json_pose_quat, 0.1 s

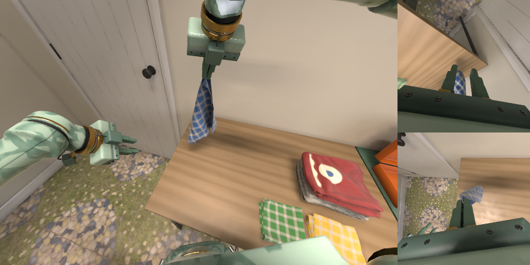R 513 -84 1185, 45 5 -89, -12 -99 -12, 2. L 447 173 983, 40 -43 -81, 92 19 35, 28. Base. Head -8 48. Camera 154 -11 1347, 66 -9 -74, -14 -99 0
{"right": {"position": [0.513, -0.084, 1.185], "rotation": [0.042, -0.970, 0.074, -0.228], "gripper": 0.002}, "left": {"position": [0.447, 0.173, 0.983], "rotation": [0.308, 0.635, 0.708, -0.028], "gripper": 0.028}, "base": [0.000, 0.000, 0.000], "head": [-0.139, 0.837]}

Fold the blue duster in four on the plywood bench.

{"right": {"position": [0.494, -0.063, 1.203], "rotation": [0.048, -0.971, 0.090, -0.216], "gripper": 0.000}, "left": {"position": [0.451, 0.177, 0.986], "rotation": [0.315, 0.634, 0.705, -0.039]}}
